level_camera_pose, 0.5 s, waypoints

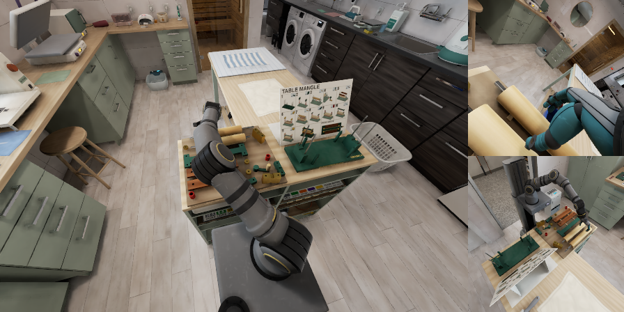R -125 578 633, 0 100 0, -25 0 97, 58, tips 13 4 104, 17 75 106, 3 75 105. Base. Head -13 52. Camera 685, 0 79 62, 100 0 0
R469645408500600500475500597058t500500500i500500500m500500500 B500500500 E500500

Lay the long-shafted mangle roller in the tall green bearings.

B533451500
